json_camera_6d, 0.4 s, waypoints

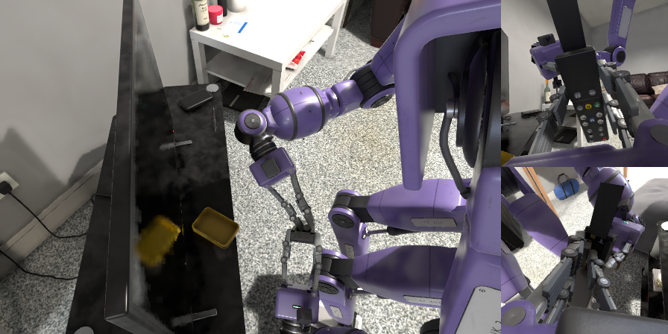R 119 118 664, 49 86 -16, -85 51 16, 12. L 120 166 676, 11 -98 18, 97 7 -22, 49. Camera 801, 1 -60 -80
{"right": {"position": [0.119, 0.118, 0.664], "rotation": [-0.220, -0.056, -0.974, -0.845, 0.509, 0.161], "gripper": 0.012}, "left": {"position": [0.120, 0.166, 0.676], "rotation": [-0.203, -0.202, -0.958, 0.973, 0.073, -0.221], "gripper": 0.049}}

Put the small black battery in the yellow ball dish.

{"right": {"position": [0.112, 0.090, 0.667], "rotation": [-0.220, -0.055, -0.974, -0.861, 0.481, 0.167], "gripper": 0.008}, "left": {"position": [0.120, 0.166, 0.676], "rotation": [-0.201, -0.200, -0.959, 0.972, 0.077, -0.220], "gripper": 0.040}}
